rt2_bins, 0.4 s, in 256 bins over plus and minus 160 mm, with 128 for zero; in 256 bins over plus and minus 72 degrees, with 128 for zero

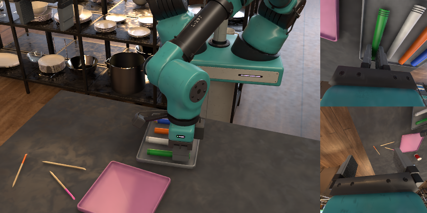R 651 -399 298, 0 0 -100, 22 98 0, 94. L 728 -80 19, 1 0 -100, -100 1 -1, 14. Camera 1379 -35 595, -82 -12 -56, -15 99 1

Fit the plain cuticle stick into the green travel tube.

0 152 145 95 128 128 111 116 134 126 159 120 127 136 255
